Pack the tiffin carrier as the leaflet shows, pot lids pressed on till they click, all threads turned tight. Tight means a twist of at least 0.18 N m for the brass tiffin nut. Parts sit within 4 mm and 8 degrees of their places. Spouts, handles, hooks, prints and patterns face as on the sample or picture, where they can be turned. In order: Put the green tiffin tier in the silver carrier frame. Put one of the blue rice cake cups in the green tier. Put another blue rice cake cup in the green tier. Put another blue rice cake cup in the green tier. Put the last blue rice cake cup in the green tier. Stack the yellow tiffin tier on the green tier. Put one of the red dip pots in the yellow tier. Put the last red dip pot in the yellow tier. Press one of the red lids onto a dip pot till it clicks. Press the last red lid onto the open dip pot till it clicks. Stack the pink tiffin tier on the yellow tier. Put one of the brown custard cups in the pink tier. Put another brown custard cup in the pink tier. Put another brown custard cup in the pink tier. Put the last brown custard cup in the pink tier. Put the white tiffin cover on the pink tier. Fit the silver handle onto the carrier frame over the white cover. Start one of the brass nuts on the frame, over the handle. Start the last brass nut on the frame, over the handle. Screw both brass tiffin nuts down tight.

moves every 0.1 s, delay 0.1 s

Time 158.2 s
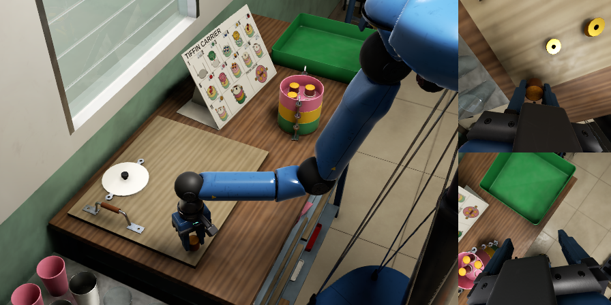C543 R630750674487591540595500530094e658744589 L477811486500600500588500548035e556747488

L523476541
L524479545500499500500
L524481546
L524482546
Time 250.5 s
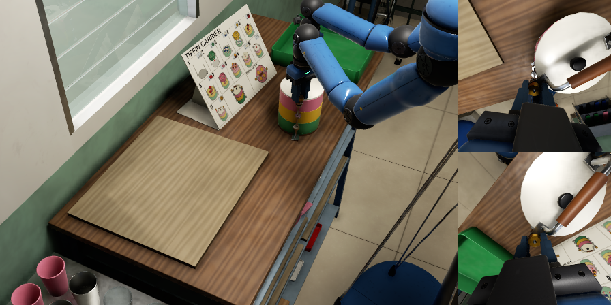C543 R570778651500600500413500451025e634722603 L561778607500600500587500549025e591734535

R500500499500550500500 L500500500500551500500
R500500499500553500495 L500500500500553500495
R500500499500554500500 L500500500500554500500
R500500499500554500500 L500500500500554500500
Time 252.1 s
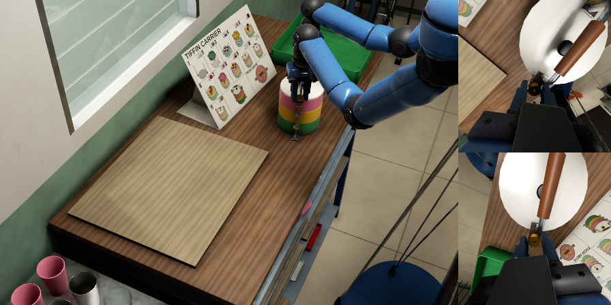C543 R570778651500600500403500475030e634722603 L560778607500600500597500525030e591734535

R501500500500472500500 L500500500500473500500
R500500500500498500500 L500500500500499500500
R500500500500524500500 L500500499500524500500
R500500500500542500495 L500500500500542500500
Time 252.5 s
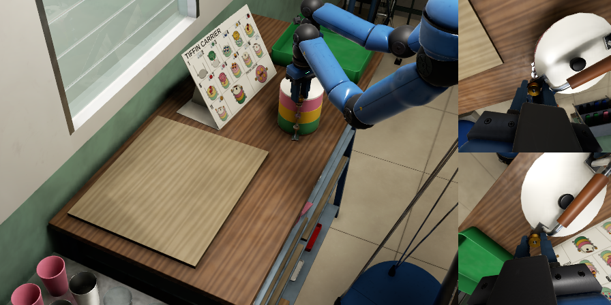C543 R570778650500600500416500446025e634722603 L560778607500600500585500553029e591734535

R500500500500551500500 L500500500500550500500
R500500500500554500500 L500500500500553500500
R500500500500554500500 L500500500500554500495
R500499500500554500500 L500500500500554500500
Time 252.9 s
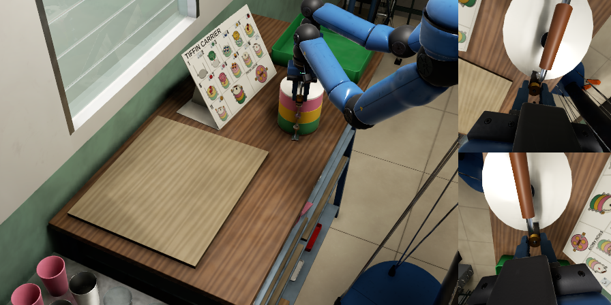C543 R570778650500600500404500526025e634722603 L561778607500600500597500474025e591734535

R500499500500554500500 L499500500500554500500
R500499500500548500510 L499500500500549500510
R500499500500527500505 L499500500500527500505
R500499500500502500500 L499500500500502500500
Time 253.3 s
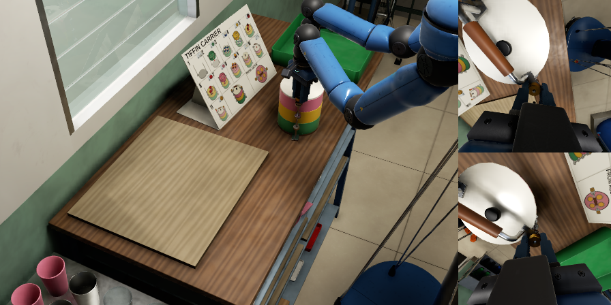C543 R570778650500600500442500582025e634722603 L561778607500600500557500418025e592734535

R500499500500477500500 L499500500500476500500
R500500500500458500500 L500500500500458500500
R500500500500449500500 L500499500500450500500
R500500500500446500500 L500499500500447500500
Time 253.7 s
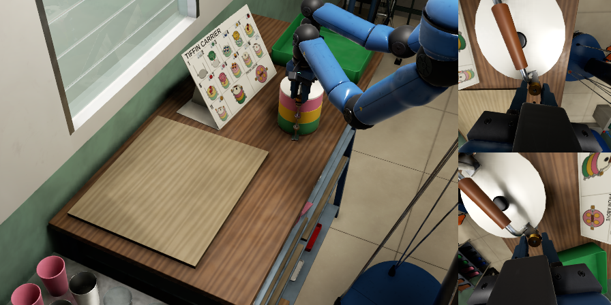C543 R570778651500600500416500555030e634722603 L560778607500600500584500445030e591734535

R500500500500446500500 L500500500500445500500
R500500500500446500500 L500500500500445500500
R500500499500446500500 L501500500500447500500
R500500499500452500491 L501500500500452500491
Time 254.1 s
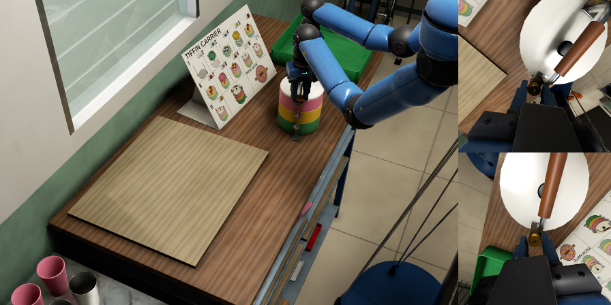C543 R570778651500600500403500475030e634722603 L560778607500600500597500525030e591734535

R500500500500473500500 L500500499500473500500
R500500500500498501500 L500500499500498500500
R500499500500524501500 L500500500500523500500
R500500500500542500500 L500500500500542500500
